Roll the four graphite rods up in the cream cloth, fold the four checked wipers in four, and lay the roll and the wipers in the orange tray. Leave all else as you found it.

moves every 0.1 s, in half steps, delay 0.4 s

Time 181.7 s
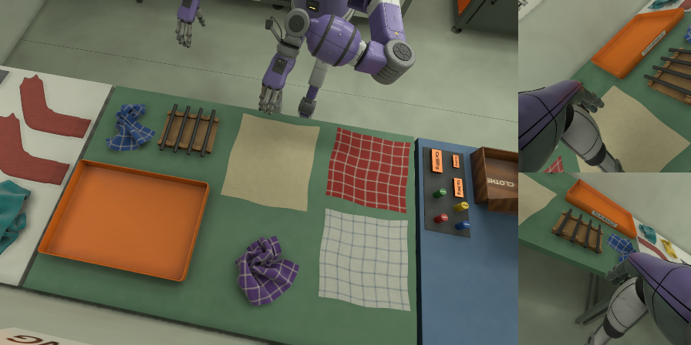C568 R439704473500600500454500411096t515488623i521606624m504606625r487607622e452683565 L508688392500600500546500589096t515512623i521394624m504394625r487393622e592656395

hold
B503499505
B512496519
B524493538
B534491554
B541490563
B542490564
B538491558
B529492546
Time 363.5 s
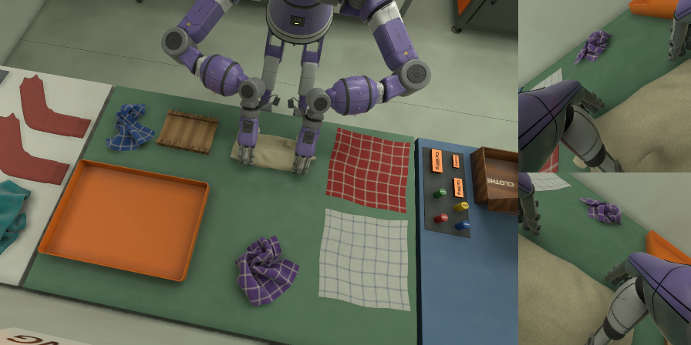C568 R494732366503600497481498402096t515492624i521603625m504604625r488604622e434682434 L534733358496600499519502598096t515508624i521396625m504396625r487397621e615676398

R499496484503498500500t500507501i500497500m500498500 L496496485503500500500i500497498m500503500
R499496487503500500500t500499500m500498500 L496498488i500496498
R499498492 L497498490i500496498
R499500494 L499500494i500493498
R500506497 L500504497t500495501i500494498m500502500
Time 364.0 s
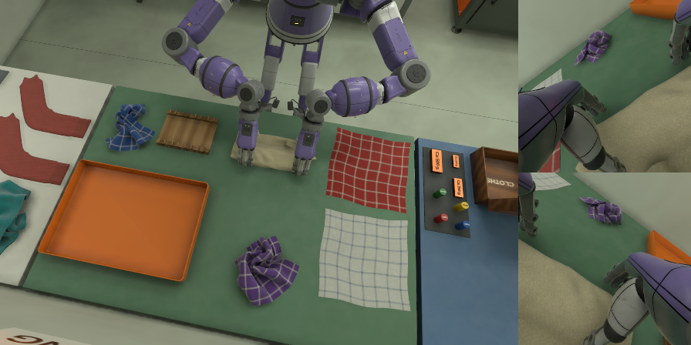C568 R493732362503600500481501402081t515501625i521597626m504598625r488597622e435681433 L533731354497600501519500598084t515502624i521405627m504403625r487403621e614675397

R498510499 L501510498t500501500i500494498m500501500
R499516502 L500516500t500501500i500498499
R500518500 L500518500m500499500
R500518500 L500518500
R500512500 L500514500
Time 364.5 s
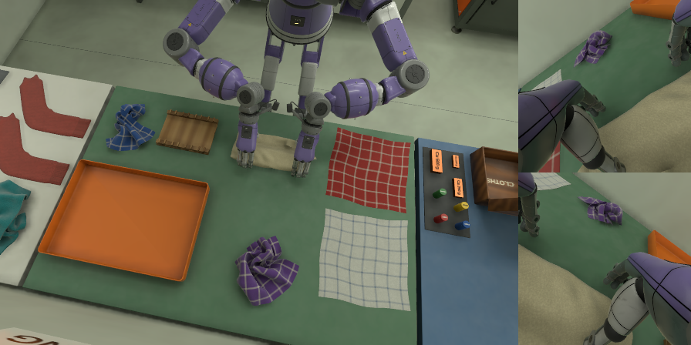C568 R493732361503600500481501402084t515497624i521596626m504596625r488597622e436682432 L533732353497600501519500598082t515500625i521403627m504404625r487403621e613675397

R500508500
Lt500499500i501492498
Lt500493501i500495499m500502500
Lt500488501i500499500m500504500
Lt500487501i500504501m500505500r500503500
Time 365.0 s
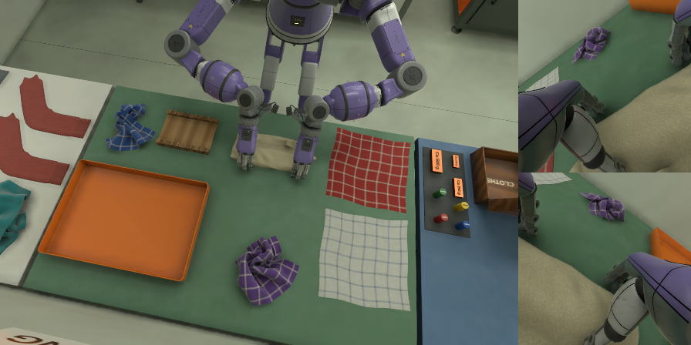C568 R493736361503600500481501402084t515497624i521596626m504596625r488597622e436683433 L533736353497600501519500598083t515502624i520405627m504404625r487403621e612677398

L500502500t500507499i500501499m500498500r500500501
R500502500 L500504500i500501499r500499500
R500504500 L500504500t500512499
R500506500 L500504500t500504499
R500506500 L500506500t500501500
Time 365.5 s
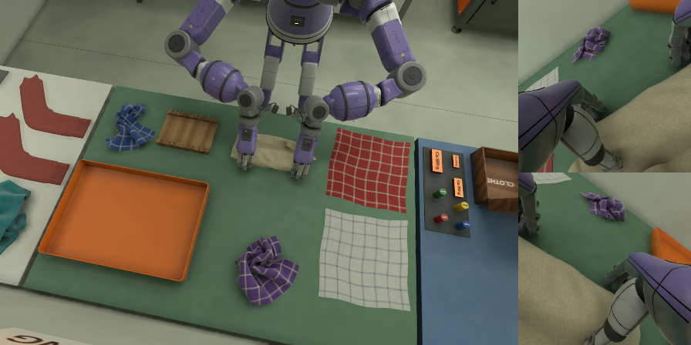C568 R493736361503600500481501402084t515497624i521596626m504596625r488597622e436683433 L533736353497600501519500598072t515492626i521404627m504407625r487405621e612677398

R500506500 L500506500
L500506500
R500506500503500500500m500500501 L500506500503500500500
hold
hold
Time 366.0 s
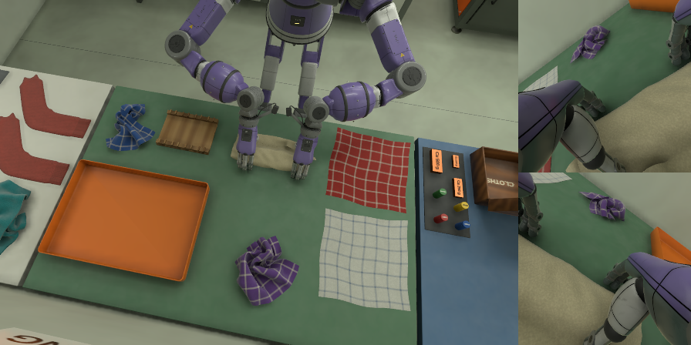C568 R493737361503600500481501402084t515497624i521596626m504596625r488597622e436684433 L533737353496600501519500598085t515503624i521403626m504404625r487403621e612678398

Lm500500501
hold
Rm500501501
Rt500506500i500496499m500495500r500496500 Lt500496500i500504500m500505501r500506500
R499506502500500500500i500496500 L500506500500500500500m500505500
Rt500506500i500496500r500496500 Lt500496500m500505500r500506500
Rt500506500i500494500m500494500r500496500 Lt500496500i500503500m500505500r500506500
Rt500506500i500495500m500494501r500496500 Lt500495500i500503500m500505501r500506500
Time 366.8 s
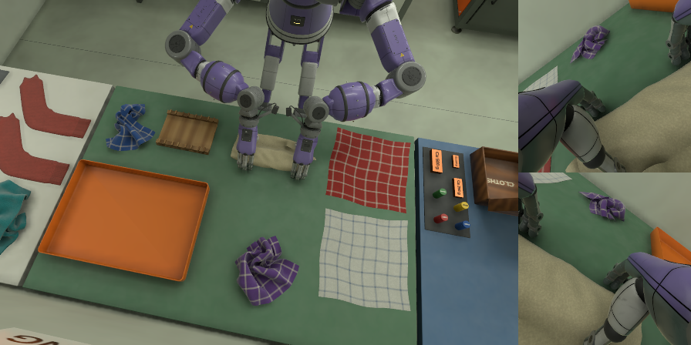C568 R493737361503600500481501402084t515497624i521596626m504596625r488597622e436684433 L533737353497600501519500598085t515503625i521404626m504404625r487403621e612678398

Rt500506500i500495500m500494501r500496500 Li500503500m500506501r500506500
R500504500t500505500i500495500m500495501r500496500 Lt500496500i500503500r500505500
Rt500505500i500495500m500495500r500495500 Lt500495500i500503500m500505500r500505500
R502506501t500505500i500495500m500495500r500495500 Li500503500m500505500r500505500
Rt500505500i500495500m500495500r500495500 Lt500495500i500503500m500505500r500505500
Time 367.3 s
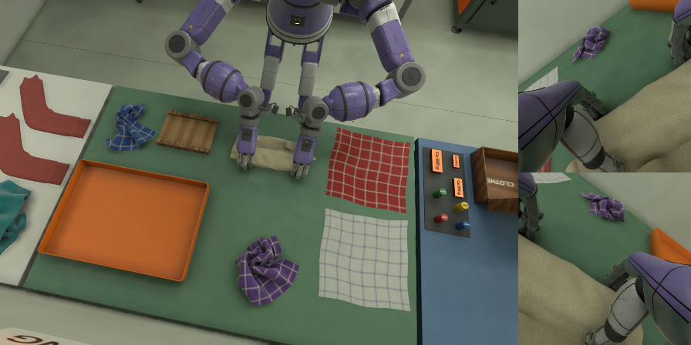C568 R493737361503600499481500402068t515506624i521587625m504591625r488590622e436684433 L533737353497600500519501598074t515497624i521410626m504407625r487414621e612678398

Rt500505500i500495500m500495500r500495500 Lt500495500i500503500m500505500r500505500
Rt500505500i500495500r500495500 Lt500495500i500504500m500505500r500505500
Rt500505500i500495500m500495500r500495500 L502504501t500495500m500505500r500505500
Rt500505500i500495500m500495500r500495500 Lt500495500i500504500m500505500r500505500
Ri500495500r500495500 Lt500495500i500504500m500505500r500505500
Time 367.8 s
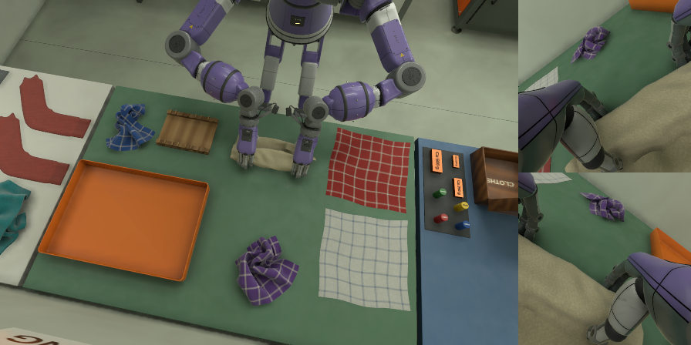C568 R493737361503600499481500402059t515510624i521581625m504587625r488582622e436684433 L533737353497600500519500598064t515492624i521415626m504412625r487422621e612678398

Rt500505500m500496501r500495500 L500506500t500495500i501504500m500505500r500505500
Ri500495500m500496501r500495500 Li501505499m500505500r500505500
Rt500505500m500495500r500495500 Lt500499500i500505500r501505500
Rt500505500i500494500m500495500r500495500 Li500505500m500504500r500505500
R499506502t500505500i500494500m500495500r500494500 Li500505500m500504500r500505500
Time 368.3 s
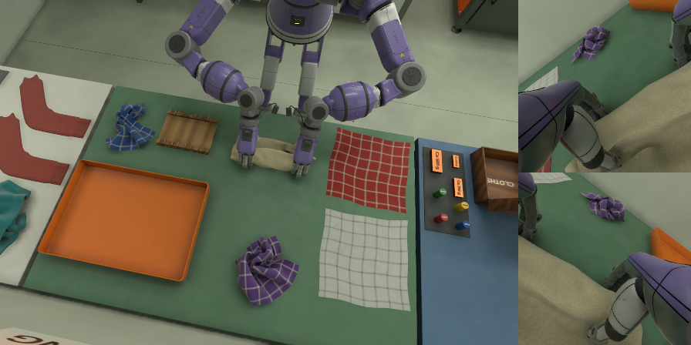C568 R493737361503600500481500402054t515511624i521579626m504581625r488575622e436684433 L533737354497600500519500598057t515490624i521419626m504418625r487426622e612678398

Rm500495500r500494500 L500504500i500506500m500504501r500506500
Rt500506500i500492499m500495500r500494500 Li500505500m500504501r500506500
Rt500501500i500492499m500495500r500494500 Li500505500m500504500r500506500
Ri500492499m500495500r500494499 L502506501i500506500m500505500r500506500
Ri500499500m500495500r500494499 Li500506500m500505500r500506500
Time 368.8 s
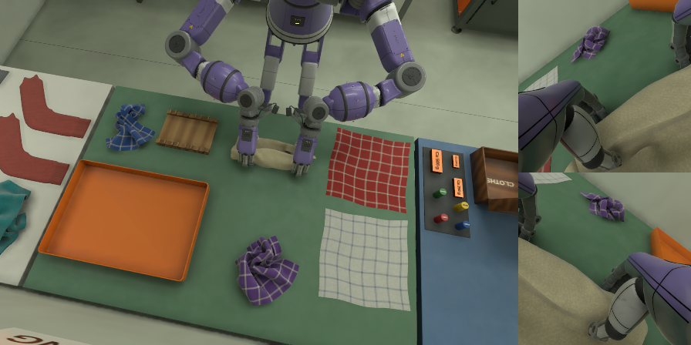C568 R493737361503600499481500402046t515514624i521575626m504576625r488567622e436684433 L533737353497600501519500598050t515490624i521426625m504424625r487433622e612678398

Rm500495500r500494500 Li500506500m500505500r500507499
Rm500495500 Li500507499m500505500r501507499
Rm500495500r500495500 Li500508499m500505500r501507499
Rm500495500r500494499 Li500508499m500505500r500506500
Rm500495500r500493499 Lm500505500r500505500
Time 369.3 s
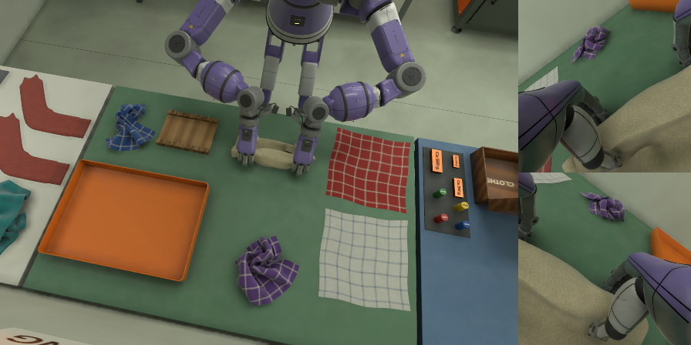C568 R493737361503600500481500402041t515513625i521569626m504570625r488559622e436684433 L533737353496600500519500598045t515491624i521433626m504430625r487441622e612678398

R500502503m500495500r500494499 L500504503i499507499m500505500r500506500
R500500503m500494500r500493499 L500502503i499508499m500505500
R500496500m500494500 L500496503m500506500
R500490500m500494500 L500490500i500508499m500506500
R500484500m500494500 L500486500i500508499m500506499
